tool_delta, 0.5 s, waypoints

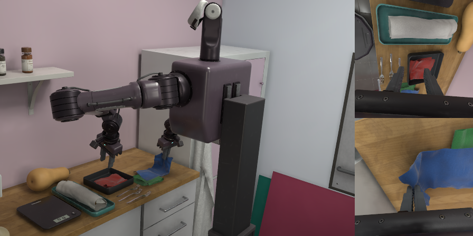R -19 747 1874, -13 95 27, -74 9 -66, 3. L -257 634 1501, -16 92 35, -74 -35 58, 40. Base. Camera 1708, 2 27 96, 100 -6 0

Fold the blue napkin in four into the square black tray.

R498527489510500498501 L500500500 B500500500
